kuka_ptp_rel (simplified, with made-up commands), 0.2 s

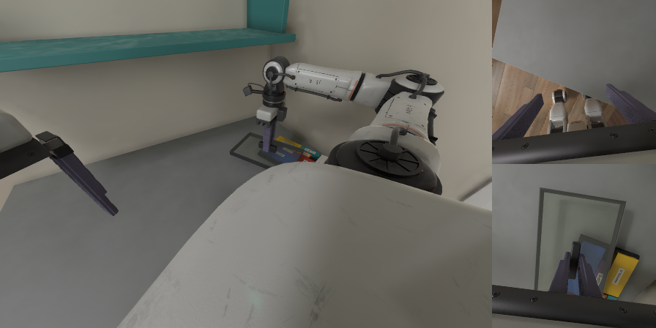R joints 88 107 -85 106 -88 93 2, 281 -567 67, 1 1 -100, -4 -100 -1, 16. L joints 110 7 -79 90 -70 102 -92, 371 -34 225, 0 0 -100, 0 -100 0, 128. Torso joints 331. Base. Head -62 43. Camera 109 -73 456, 35 -65 -68, -88 -47 0

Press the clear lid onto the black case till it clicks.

R: PTP_REL {A1 -1.00, A2 6.33, A3 0.40, A4 -0.08, A5 0.25, A6 -0.52, A7 -1.56}
R: GRIP(9.6)
L: PTP_REL {A1 0.01, A2 0.02, A3 0.01, A4 0.05, A5 0.01, A6 -0.01, A7 0.03}
